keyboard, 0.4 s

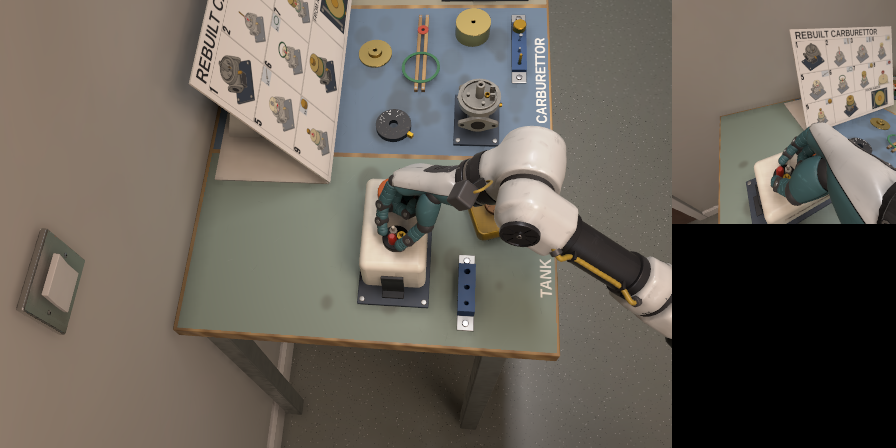R -23 854 381, -42 81 -40, -69 0 72, 8, tips 15 31 125, 16 63 126, 7 45 64, -10 42 57, -22 41 51. Base. Camera 1815, -11 90 42, 99 12 0

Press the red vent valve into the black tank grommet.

> r6 middle 0 -2 4 ring 0 0 4 little 1 -1 5
